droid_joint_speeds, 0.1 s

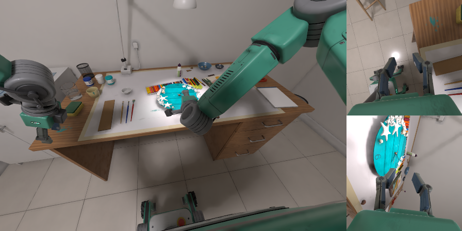R joints 115 14 44 127 26 88 49, 530 -136 150, 92 -8 -37, 37 -3 93, 42. L joints 144 24 21 124 106 62 152, 411 364 157, 1 45 -89, 100 -3 0, 42. Torso joints 244. Base. Head -10 48. Camera 121 -12 496, 66 -12 -74, -17 -99 0

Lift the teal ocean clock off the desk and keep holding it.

[-0.13, -0.05, -0.06, -0.08, -0.10, 0.02, 0.06, 0.64, -0.01, 0.00, 0.00, -0.01, 0.00, 0.00, -0.01, 0.64, 0.000, 0.000, 0.000, 0.00, 0.00, 0.00]
